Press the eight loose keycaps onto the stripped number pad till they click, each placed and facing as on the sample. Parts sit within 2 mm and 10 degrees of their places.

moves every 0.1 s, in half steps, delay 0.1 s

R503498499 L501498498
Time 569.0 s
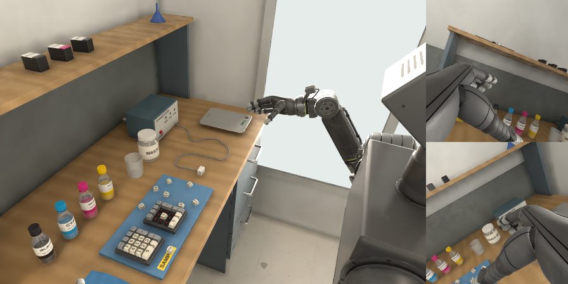C535 R537613451415536461457496590081t513490603i518589604m503590605r489590602l476588586e627658425 L461621313490526596591542498081t513510603i518411604m503411605r489410602l476412586e542659239

R501496498 L501496498
R501486498e500488500 L503486499e500488500
R501474498e500474500 L503474499e502474501
R503458499e500458500 L503458499e500458500
R503444499e500448504 L503444499e496448498
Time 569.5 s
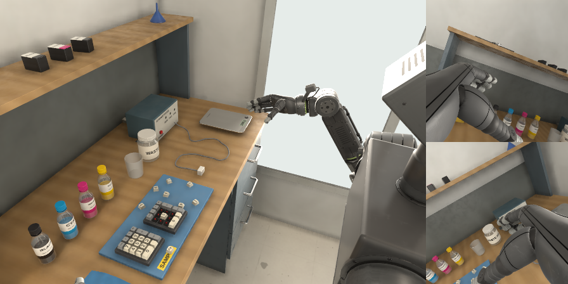C535 R537611451415536461457496590081t513490603i518589604m503590605r489590602l476588586e627656426 L461619313490527596591542498081t513510603i518411604m503411605r489410602l476412586e542657239

R503436499e498442508 L501436498e494444499
R503434499e498440508 L501434498e494442499
R501438498e500440504 L501438498e496442500
R501440498e499442502 L503440499e498442499
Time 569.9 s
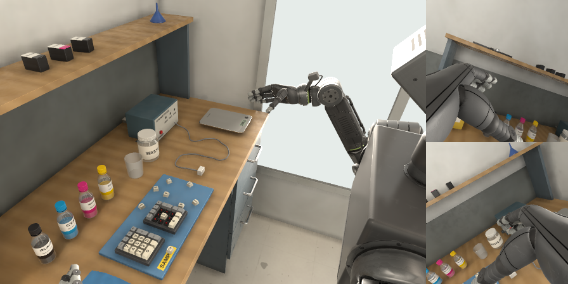C535 R537602451415536461457496590081t513490603i518589604m503590605r489590602l476588586e627648427 L461610313490527596591542498081t513510603i518411604m503411605r489410602l476412586e541649238

R501444498e501444498 L503444499e502444501
R503444499e499444497 L503444499e502444501
R503444499e499444497 L503444499e502444501
R503442499e501444498 L503442499e500444500
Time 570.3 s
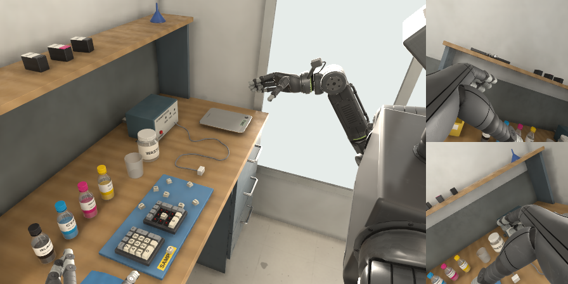C535 R537593451415536461457496590081t513490603i518589604m503590605r489590602l476588586e627638427 L461601313490527596591542498081t513510603i518411604m503411605r489410602l476412586e541640238

R503440499e499442502 L503440499e498442499
R501442498e500444500 L500442500e500444500
R501442498e500442500 L500442500e500442500
R501442498e501442498 L501442498e502442501
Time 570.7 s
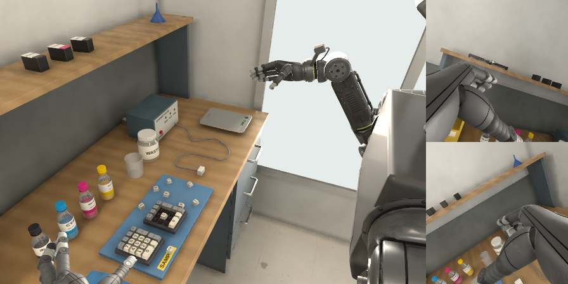C535 R537584451415536461457496590081t513490603i518589604m503590605r489590602l476588586e627629427 L461592313490527596591542498081t513510603i518411604m503411605r489410602l476412586e541630238

R503442499e501442498 L503442499e502442501
R503448499e501446494 L503448499e505444503
R503460499e501456489 L503458499e508452502
R503474499e501470489 Le506468501
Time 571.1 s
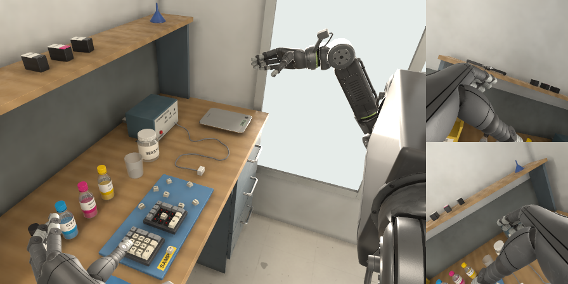C535 R537574451415536461457496590081t513490603i518589604m503590605r489590602l476588586e627618426 L461582313490527596591542498081t513510603i518411604m503411605r489410602l476412586e542619239

hold
hold
hold
hold
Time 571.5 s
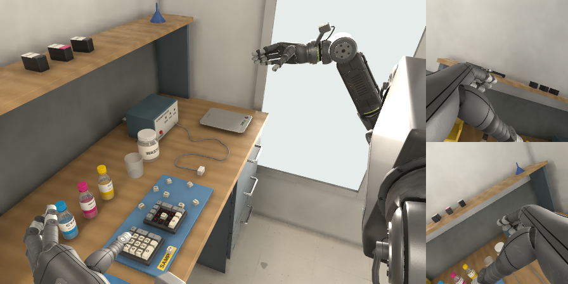C535 R537572451415536461457496590081t513490603i518589604m503590605r489590602l476588586e627617425 L461580313490527596591542498081t513510603i518411604m503411605r489410602l476412586e542617239

B501499502
R501498498 B504493510
B510484523
B517474538
B523466551
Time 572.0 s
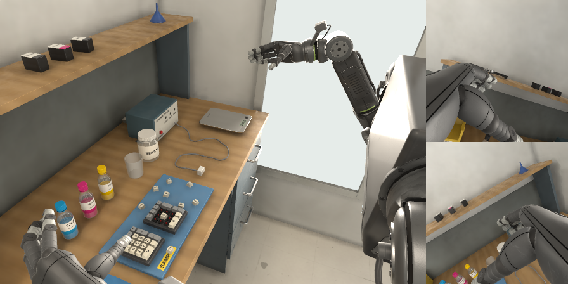C535 R533571451416536459454495589081t513490603i518589604m503590605r489590602l476588586e624617430 L462580311487526596591542501081t513510603i518411604m503411605r489410602l476412586e545617241

B528459561
B532455568
R497500501 B534453572
B534452573
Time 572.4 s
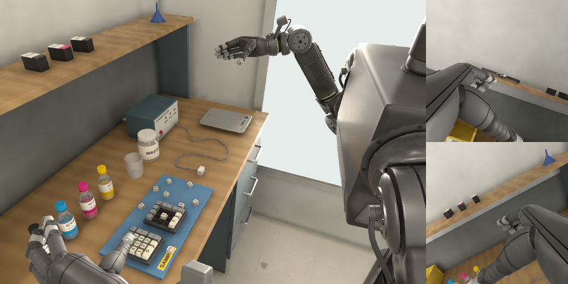C535 R504572461427536442437496578081t513490603i518589604m503590605r489590602l476588586e594617461 L463580310468527591589543519081t513510603i518411604m503411605r489410602l476412586e560617258

B533454570
B530458564
B526463556
B520470545
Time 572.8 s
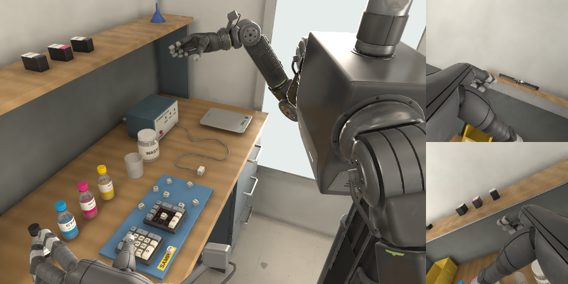C535 R477572464438536430424496565081t513490603i518589604m503590605r489590602l476588586e570617477 L464580308452527583584542535081t513510603i518411604m503411605r489410602l476412586e568617272

B513479531
B507489516
L508498493
hold
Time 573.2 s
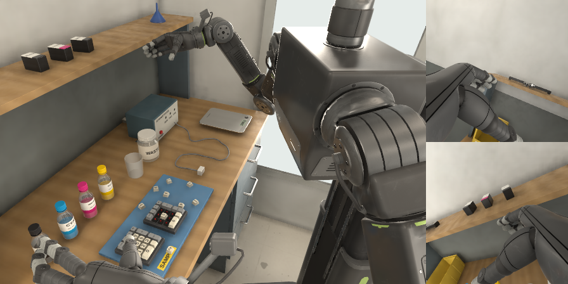C535 R462572463446536424418496557081t513490603i518589604m503590605r489590602l476588586e553617486 L464580307444527578580542543081t513510603i518411604m503411605r489410602l476412586e572617281

hold
hold
hold
hold
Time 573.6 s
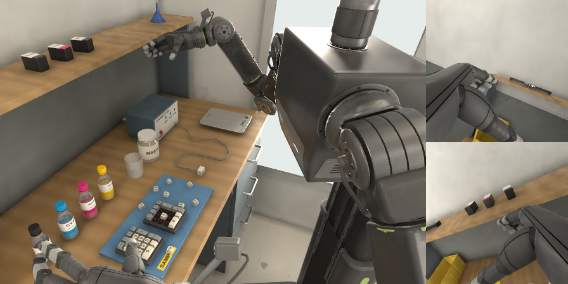C535 R462572462446536424418496557081t513490603i518589604m503590605r489590602l476588586e553617486 L465580305444526578580542543081t513510603i518411604m503411605r489410602l476412586e572617281

hold
hold
hold
Ri499500500m500493500r500498500
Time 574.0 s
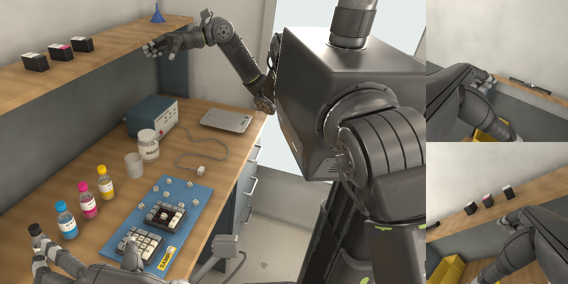C535 R462572463446536424418496557081t513490603i518589604m503590605r489590602l476588586e553617486 L465580306444527578580542543081t513510603i518411604m503411605r489410602l476412586e572617281

Ri497500500m500474495r500479500l501492504
Ri496500500m501456478r501454487l503466504
Ri496500500m502458461r502451465l506448486
Rm501476464r502469455l505457464
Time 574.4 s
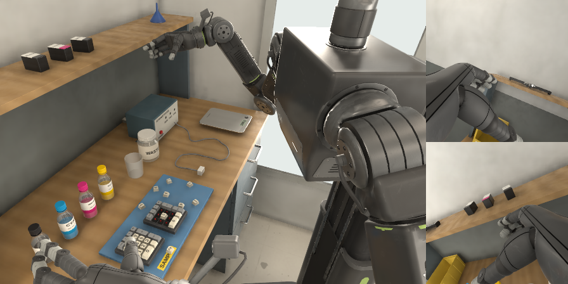C535 R462572463446536424418496557073t513490603i515589604m504561598r490565601l478575591e553617486 L465580306444527578580542543081t513510603i518411604m503411605r489410602l476412586e572617281

Rm501492480r501491470l503480464
Rm500498493r500499487
Rm500499498
R501504498t500503501i500492502r500499498l500501496
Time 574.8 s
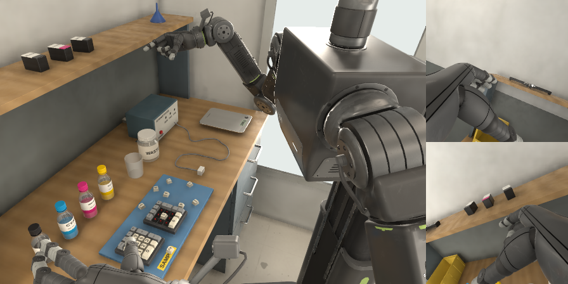C535 R462572463446536424418496557061t513489603i513589604m505537563r491535558l482532554e553617486 L465580306444527578580542543081t513510603i518411604m503411605r489410602l476412586e572617281

R499526486503498499500t500508501i500487501
R496556473505498498500t500511501i500485501
R495592454510494494500t500512500i500489500
R497620442515492492500t500511500i500488500
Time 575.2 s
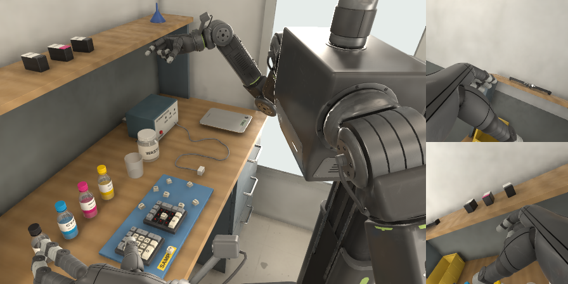C535 R462575461446537424418495556047t513497605i513576605m505536562r491534556l482533550e555618484 L465580306444527578580542543081t513510603i518411604m503411605r489410602l476412586e572617281

R503638434520490488500t500512500i500488500
R510644430523490487500t500512500i500489500
R519646429524488485500t500510500i500495500
R526646430526486484500t500509500i500495500
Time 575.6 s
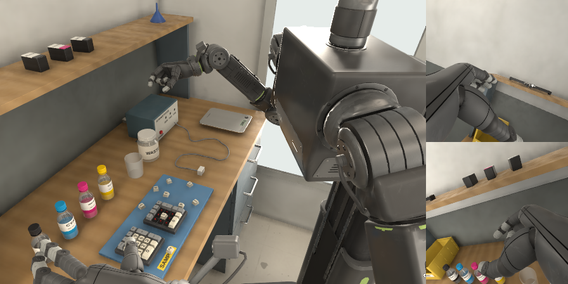C535 R461596451452547426415495552025t513511605i513562606m505536562r491534556l482533550e563623475 L465580306444527578580542543081t513510603i518411604m503411605r489410602l476412586e572617281

R535646430528486485500t500499500i500496499
R544646430529484484500t500500499i500494499m500500499r500500498l500500498
R553646430530484482500t500504500i500499500m500501500r501500500l501500500
R561646432533484481500t500504500i500499500r500500499l501500500
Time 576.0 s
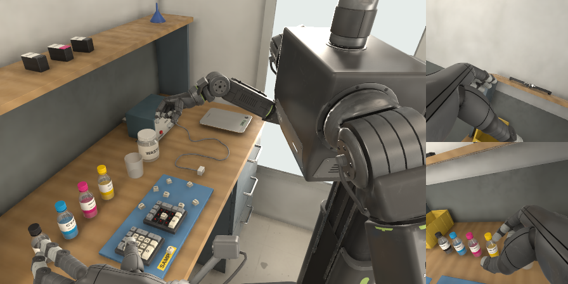C535 R466620440461561431411494545018t513516604i513556605m505536562r491534555l482533550e573625467 L465580306444527578580542543081t513510603i518411604m503411605r489410602l476412586e572617281

R568646432533484481500t500503500i500499500m500500499l500500499
R574644433533482481500i500501500m500500501r500500501l500500501
R577634436530484482500t500501500m500500501r500500501l500500501
R575618444527484483500m500500501l500500501
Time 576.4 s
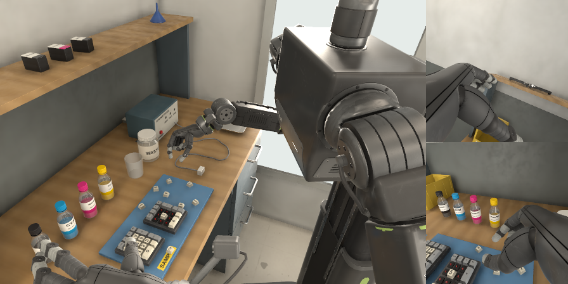C535 R476644430474575440407496536013t513520604i513556605m505537561r492533555l482533549e583624460 L465580306444527578580542543081t513510603i518411604m503411605r489410602l476412586e572617281

R561592457523488487500
R545566470516490491500
R527538483
hold
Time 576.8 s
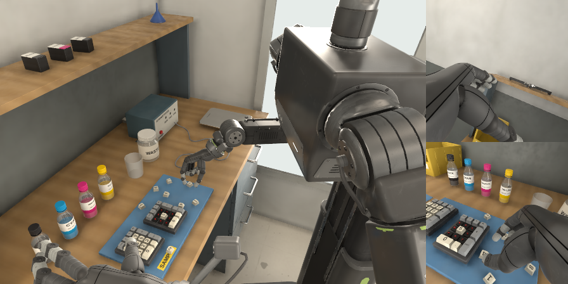C535 R487661422484585449404499529013t513521604i513557605m505537562r492533556l482533550e590623454 L465580305444526578580542543081t513510603i518411604m503411605r489410602l476412586e572617281

R505506498
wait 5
R501500503
hold
hold
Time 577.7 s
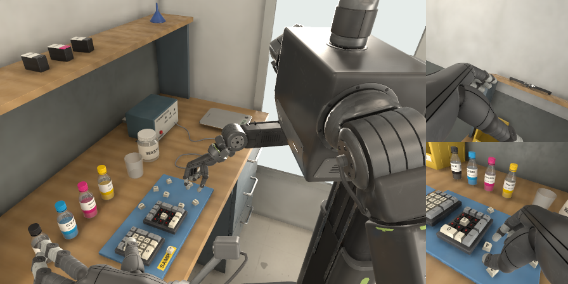C535 R488663421486586450404500528013t513521604i513557605m505537562r492533556l482533550e591622453 L465580306444526578580542543081t513510603i518411604m503411605r489410602l476412586e572617281

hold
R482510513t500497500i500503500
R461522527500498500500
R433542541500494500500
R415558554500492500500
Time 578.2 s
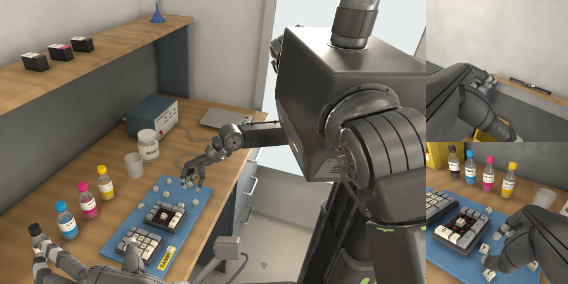C535 R485666423486586450404500527017t513519604i513559605m505537562r492533556l482533550e588623454 L465580305444526578580542543081t513510603i518411604m503411605r489410602l476412586e572617281

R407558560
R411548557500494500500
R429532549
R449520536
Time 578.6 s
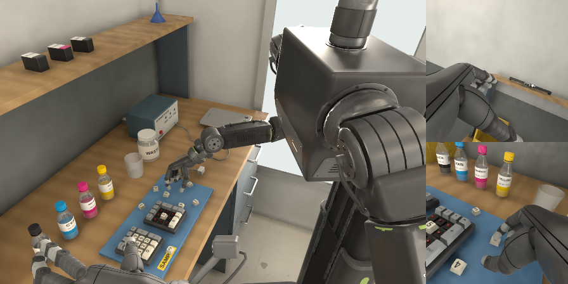C535 R471675432488585449403500523018t513518604i513560605m505537562r492533556l482533550e573627464 L465580306444527578580542543081t513510603i518411604m503411605r489410602l476412586e572617281

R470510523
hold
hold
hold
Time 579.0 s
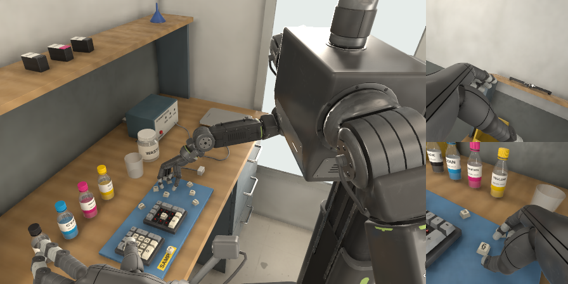C535 R466676435488586450403500523018t513518604i513560605m505537562r492533556l482533550e566627467 L465580306444527578580542543081t513510603i518411604m503411605r489410602l476412586e572617281

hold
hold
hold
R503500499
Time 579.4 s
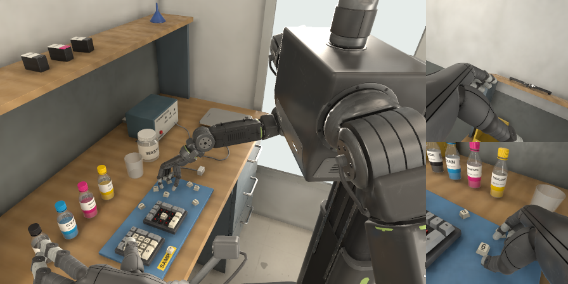C535 R466676435488586450403500523018t513518604i513560605m505537562r492533556l482533550e566627467 L465580306444527578580542543081t513510603i518411604m503411605r489410602l476412586e572617281

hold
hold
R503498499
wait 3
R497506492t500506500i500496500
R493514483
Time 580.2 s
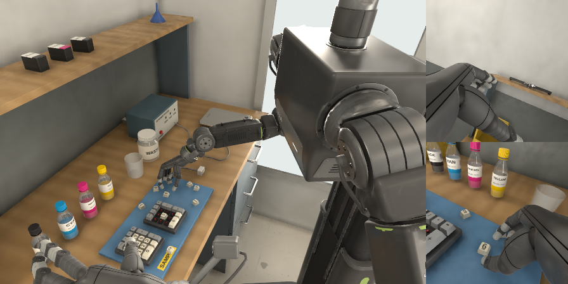C535 R466676435488586450403500523018t513518604i513560605m505537562r492533556l482533550e566627467 L465580306444527578580542543081t513510603i518411604m503411605r489410602l476412586e572617281

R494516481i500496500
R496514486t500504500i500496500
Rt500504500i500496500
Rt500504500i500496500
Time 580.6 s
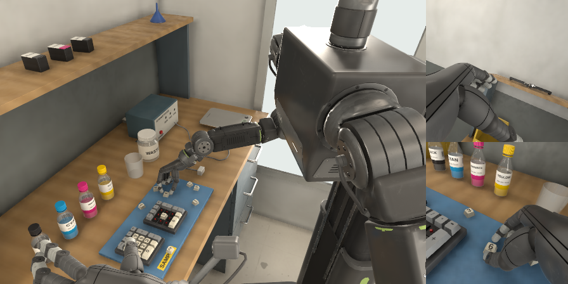C535 R465679432488586450403500523008t513525604i513555605m505537562r492533556l482533550e565628465 L465580306444527578580542543081t513510603i518411604m503411605r489410602l476412586e572617281

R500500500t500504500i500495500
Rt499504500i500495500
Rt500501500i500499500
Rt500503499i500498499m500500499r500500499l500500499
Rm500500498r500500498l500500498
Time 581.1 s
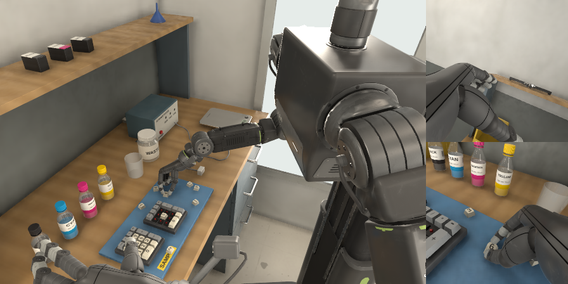C535 R465679432488586450403500523004t513527605i513551606m505537562r492533556l482533550e565629464 L465580306444527578580542543081t513510603i518411604m503411605r489410602l476412586e572617281

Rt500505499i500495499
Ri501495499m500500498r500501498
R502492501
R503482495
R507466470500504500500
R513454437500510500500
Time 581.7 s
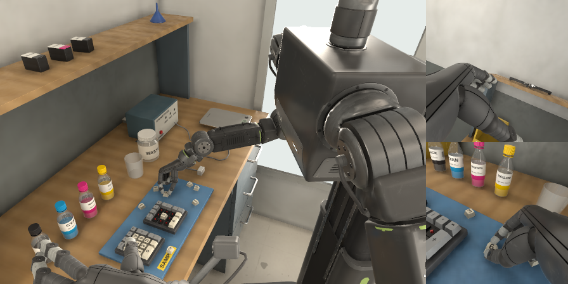C535 R465678432488586450403500523003t513528605i513551606m505537560r492534553l482533548e565629464 L465580306444527578580542543081t513510603i518411604m503411605r489410602l476412586e572617281

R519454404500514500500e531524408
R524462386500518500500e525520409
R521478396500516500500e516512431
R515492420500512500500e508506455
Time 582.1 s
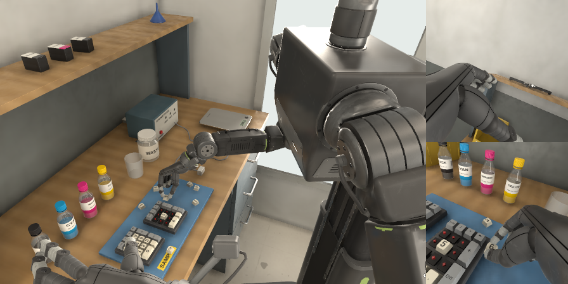C535 R467672419486586451404500529003t513528605i513551606m505537560r492534553l482533548e569632453 L465580306444527578580542543081t513510603i518411604m503411605r489410602l476412586e572617281

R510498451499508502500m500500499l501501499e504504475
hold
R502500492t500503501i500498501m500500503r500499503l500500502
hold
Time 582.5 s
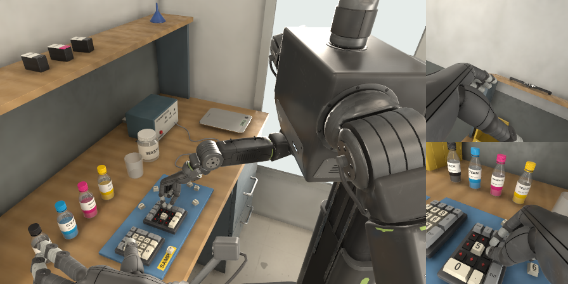C535 R469671409482586452406500534000t513532604i514546605m505537559r492534553l482534548e570633447 L465580305444526578580542543081t513510603i518411604m503411605r489410602l476412586e572617281

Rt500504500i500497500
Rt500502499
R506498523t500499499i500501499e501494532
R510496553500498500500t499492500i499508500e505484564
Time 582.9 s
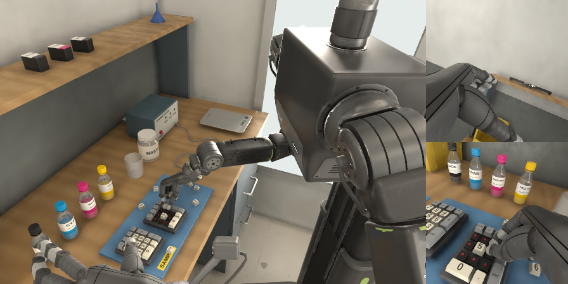C535 R469671408482586452406500534000t513535605i514545606m505537562r492533556l482533550e570633447 L465580305444526578580542543081t513510603i518411604m503411605r489410602l476412586e572617281

R517502588500496500500t500486500i499514500
R520512612500494500500t500486500i499513500
R522522609
R518530591
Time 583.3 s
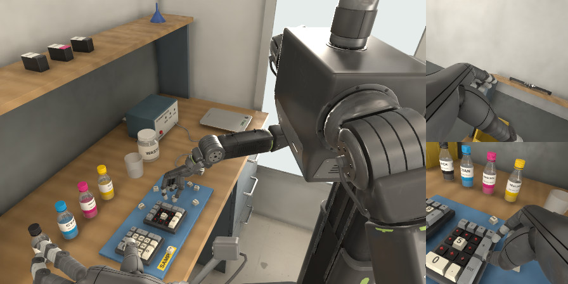C535 R471671419483586451406500533012t513523605i513557605m505537562r492533556l482533550e571629459 L465580305444526578580542543081t513510603i518411604m503411605r489410602l476412586e572617281

R511528560500498500500
R506524531
hold
hold
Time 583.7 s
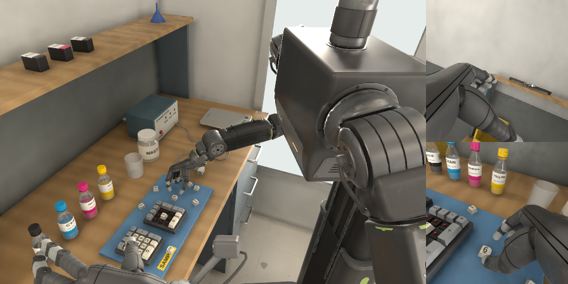C535 R473676431484586451405500531017t513519604i513560605m505537562r492533556l482533550e572625469 L465580306444527578580542543081t513510603i518411604m503411605r489410602l476412586e572617281

R501502503
hold
hold
hold
R498506490500498500500t500504500i500497500
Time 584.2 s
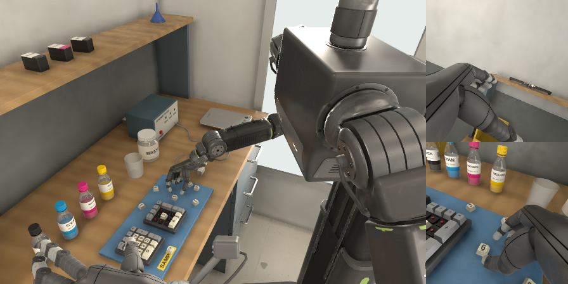C535 R473677431484586451405500531017t513519604i513560605m505537562r492533556l482533550e572625469 L465580306444527578580542543081t513510603i518411604m503411605r489410602l476412586e572617281

R496512482t500505500i500496500
R494516481t500505500i500496500
R497514485498498499500t500504500i500496500
Rt500504500i500496500
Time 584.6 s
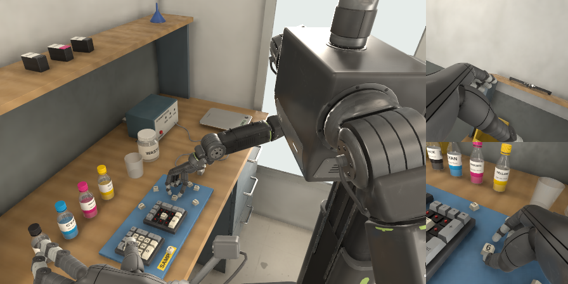C535 R472679429484586451405500530011t513523604i513556605m505537562r492533556l482533550e571626467 L465580306444527578580542543081t513510603i518411604m503411605r489410602l476412586e572617281

Ri500496500
Rt500504500i500496500
Rt499504500i500496500
hold
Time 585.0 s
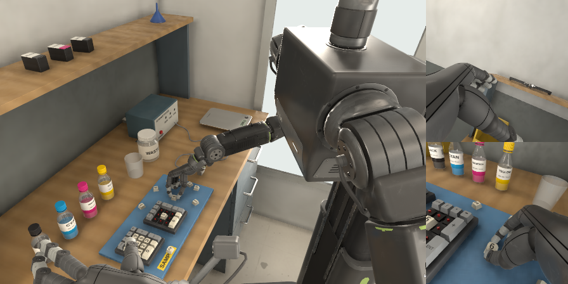C535 R472679428485585450405501530005t513527605i513552605m505537562r492533556l482533550e571626467 L465580306444527578580542543081t513510603i518411604m503411605r489410602l476412586e572617281

Rt500502499m500500499r500500499l501500499
Rm500500498r500501498
Rr500500498l500500498
R502498501m500500498r500500498
R502492501
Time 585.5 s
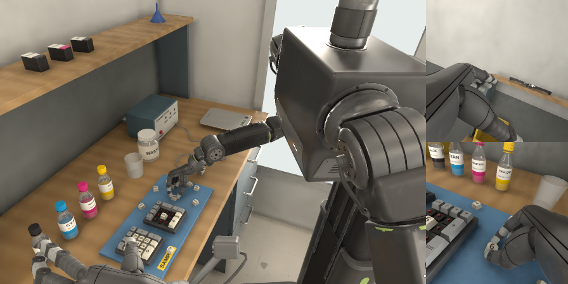C535 R472679428485586450405501530004t513527604i513551606m505537561r492534554l482533549e571626467 L465580306444527578580542543081t513510603i518411604m503411605r489410602l476412586e572617281

R500482496
R497466476500502500500t501504500i501497499r500501499
R491454448500504500500
R488454419502508501500
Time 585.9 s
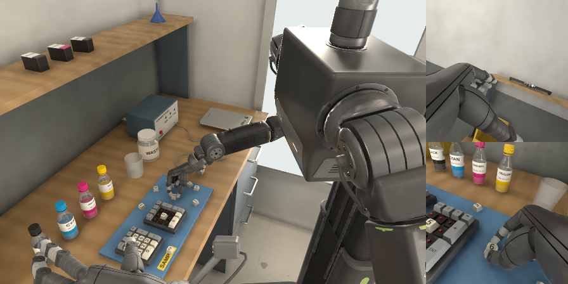C535 R472677427485586450405501530004t513527604i513551606m505537560r492534553l482533548e571626466 L465580306444527578580542543081t513510603i518411604m503411605r489410602l476412586e572617281

R485462404500510500500e493534406
R488478412e488528424
R489492431500506500500e484518453
R495500459e487510477
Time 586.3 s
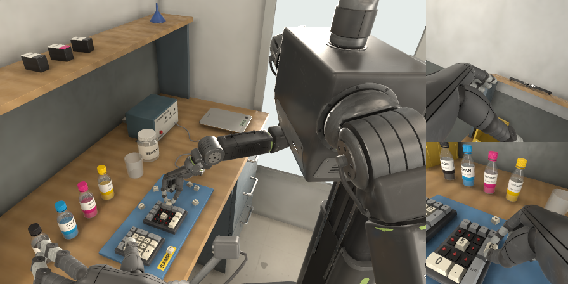C535 R469671413483586452406501534004t513528605i514551606m505537560r492534552l482533548e569632452 L465580305444526578580542543081t513510603i518411604m503411605r489410602l476412586e572617281

Re493504492
R501500494
hold
hold
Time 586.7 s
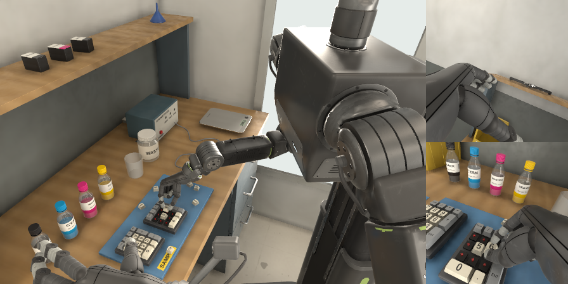C535 R469671409482586452406500535004t513528605i514551606m505537560r492534552l482533548e569632451 L465580306444527578580542543081t513510603i518411604m503411605r489410602l476412586e572617281

hold
R502504501499504502500e503500499
R502508501500508500500e504500497
R504512502500508500500e501500498
R502514501500506500500e498500504
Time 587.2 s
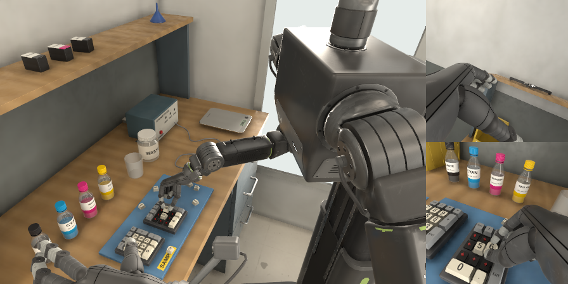C535 R469672409481586452407500538004t513528605i514551606m505537560r492534552l482533548e569632451 L465580305444526578580542543081t513510603i518411604m503411605r489410602l476412586e572617281

R501514503e497500505
R501514503e498500504
R501512503
R502512501
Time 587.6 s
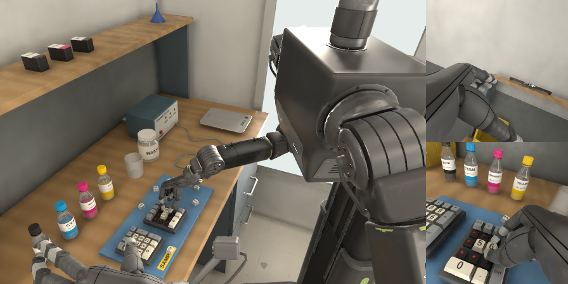C535 R469674409480586453408500539004t513528605i514551606m505537560r492534552l482533548e568632451 L465580305444526578580542543081t513510603i518411604m503411605r489410602l476412586e572617281

hold
hold
hold
R502502501t500502499i500497499
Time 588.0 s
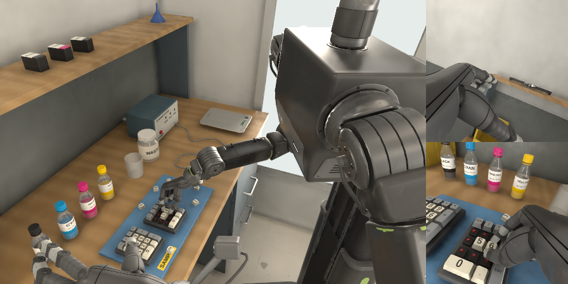C535 R469675409480586452408500539004t514528605i514551606m505537560r492534552l482533548e568632451 L465580305444526578580542543081t513510603i518411604m503411605r489410602l476412586e572617281

R502496501499502502500t500501500i500499500
R502486501t500499500i500501500
R500476504502498501500t500499500i500501500
R491472518512490495500t500498500i500502500
R481476535525478491500t500495500i500505500m500500501r500500501
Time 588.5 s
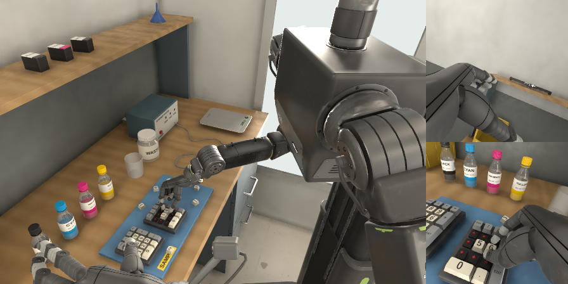C535 R469673409479586453408500539005t514527605i514552606m505537560r492534552l482533548e569632451 L465580305444526578580542543081t513510603i518411604m503411605r489410602l476412586e572617281

R466484559545462488500t499491500i499508500r500500502l500500501
R457492577560450484500t499493500m500500502
R452502590573442486500r500500502l500500501
R451512594575440490500l501500501
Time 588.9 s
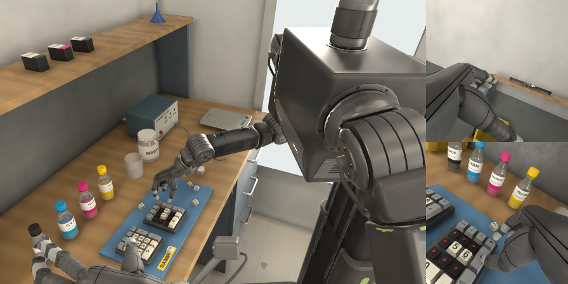C535 R464671418493596473402499520017t513519605i513560606m505537561r492534554l482533549e558631461 L465580305444526578580542543081t513510603i518411604m503411605r489410602l476412586e572617281

R454522591574442496500m500500501
R462528581565448501500r500499501
R471524564552458505500
R480518546537470503500
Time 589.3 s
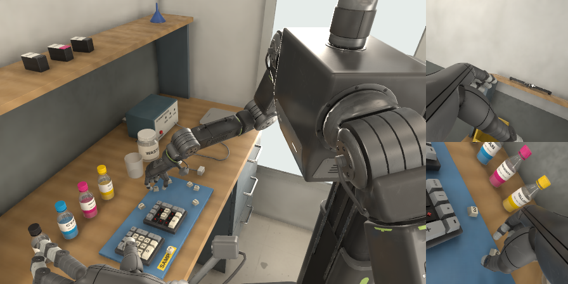C535 R457675433498599511401499488018t513518605i513561606m505537562r492534555l483533550e544625473 L465580306444527578580542543081t513510603i518411604m503411605r489410602l476412586e572617281

R490510528523482503500
hold
hold
hold
